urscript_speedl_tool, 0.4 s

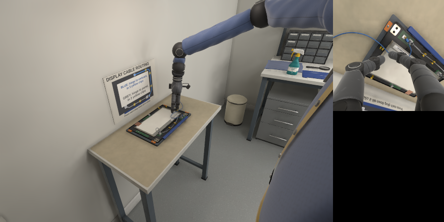R 27 580 1001, -11 99 -4, -5 -5 -100, 32, tips 0 -20 176, 15 9 177, -15 61 178. Base. Camera 1468, -3 52 85, 100 5 0

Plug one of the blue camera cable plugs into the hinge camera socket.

speedl(in_tool([0.062, -0.067, -0.002, -0.36, 0.00, -0.54]), a=5)
rq_move(201)
set_thumb([0.000, 0.000, 0.000])
set_index([0.000, 0.000, 0.000])
set_middle([0.000, 0.000, 0.000])
set_base([0.000, 0.000, 0.000])
